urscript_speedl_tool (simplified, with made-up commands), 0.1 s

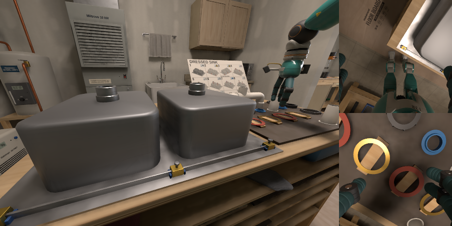R 448 110 457, -1 100 0, 53 1 85, 80, tips 0 -49 146, 12 49 147, -12 48 147. L -308 -152 107, 0 100 0, 70 0 72, 126, tips 0 75 145, 12 -74 147, -12 -74 147. Base. Head -46 20. Camera 198, 0 34 94, 100 0 0

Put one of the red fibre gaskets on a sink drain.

right: speedl(in_tool([-0.101, 0.055, 0.078, -0.02, -0.02, 0.03]), a=5)
right: rq_move(92)
right: set_thumb([0.000, 0.000, 0.000])
right: set_index([0.000, 0.000, 0.000])
right: set_middle([0.000, 0.000, 0.000])
left: speedl(in_tool([0.000, 0.000, 0.000, 0.00, 0.00, 0.00]), a=5)
left: rq_move(0)
left: set_thumb([0.000, 0.000, 0.000])
left: set_index([0.000, 0.000, 0.000])
left: set_middle([0.000, 0.000, 0.000])
set_base([0.000, 0.000, 0.00])
set_head([0.00, 0.00])
